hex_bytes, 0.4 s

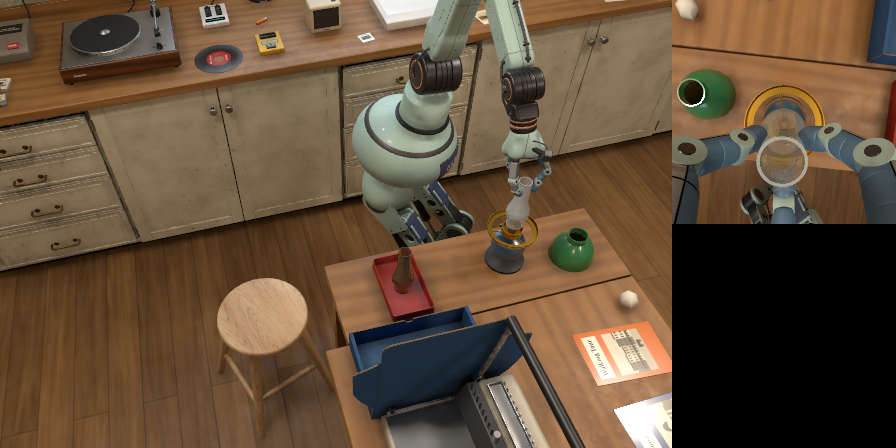R 416 1076 1051, 12 94 -32, -98 17 13, 28, tips 0 -23 146, 18 11 146, -20 11 146. Base. Camera 2130, -2 75 66, 100 3 0

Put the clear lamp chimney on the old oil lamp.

7BD82C8FB7F97D9803E7D800800800800800800800800800800800800
